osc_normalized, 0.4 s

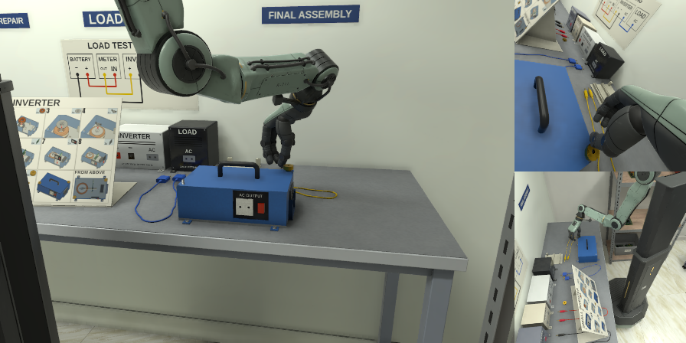R 464 304 109, 0 -1 -100, -25 97 -1, 22, tips 23 39 147, 31 80 149, 8 81 150, -13 49 80. Base. Camera 169 -611 381, 24 92 -30, 97 -25 0

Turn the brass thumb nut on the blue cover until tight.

[0.099, -0.049, 0.001, 0.000, 0.000, 0.000, 0.49, -0.015, -0.042, 0.007, 0.000, 0.000, 0.000, 0.000, 0.000, 0.000, 0.000, 0.000, 0.000, 0.000, 0.000, 0.000]
